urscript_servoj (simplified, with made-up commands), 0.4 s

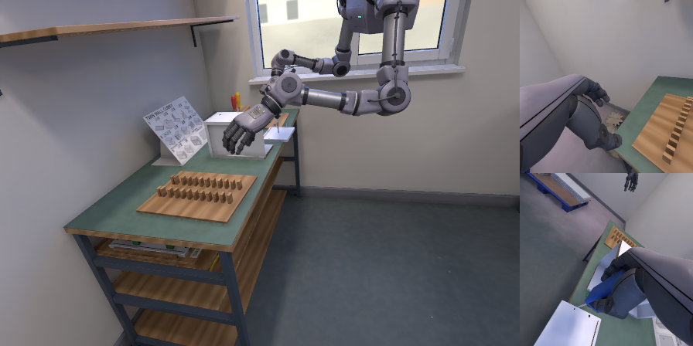R joints -3 24 115 56 -88 -54, 398 -271 1018, 2 -1 -100, 35 94 -1, 35, tips 15 20 124, 22 69 125, 5 70 125, -13 67 122, -32 64 110. L joints 0 24 105 -3 -55 60, 541 432 1095, 42 -13 -90, -71 -66 -24, 65, tips 15 -6 124, 24 -87 125, 5 -87 125, -14 -86 122, -36 -87 109. Torso joints 656. Base. Camera 426 1240 1417, 7 -88 -47, -99 -2 -11
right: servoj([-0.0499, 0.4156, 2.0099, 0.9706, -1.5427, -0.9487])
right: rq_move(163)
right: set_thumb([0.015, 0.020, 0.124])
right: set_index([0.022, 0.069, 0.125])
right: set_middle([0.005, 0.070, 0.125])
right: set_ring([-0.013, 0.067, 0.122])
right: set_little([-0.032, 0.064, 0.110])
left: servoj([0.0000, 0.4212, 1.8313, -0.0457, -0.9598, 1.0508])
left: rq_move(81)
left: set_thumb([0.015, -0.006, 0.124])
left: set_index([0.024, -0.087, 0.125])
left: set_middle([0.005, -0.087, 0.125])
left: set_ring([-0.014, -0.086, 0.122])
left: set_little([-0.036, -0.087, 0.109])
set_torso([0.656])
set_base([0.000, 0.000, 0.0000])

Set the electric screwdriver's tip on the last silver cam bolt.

right: servoj([-0.0436, 0.4248, 2.0021, 0.9797, -1.5395, -0.9501])
right: rq_move(202)
right: set_thumb([0.019, 0.058, 0.110])
right: set_index([0.021, 0.048, 0.118])
right: set_middle([0.005, 0.055, 0.120])
right: set_ring([-0.014, 0.062, 0.121])
left: rq_move(82)
left: set_thumb([0.015, -0.007, 0.124])
left: set_ring([-0.014, -0.087, 0.122])
left: set_little([-0.037, -0.087, 0.109])
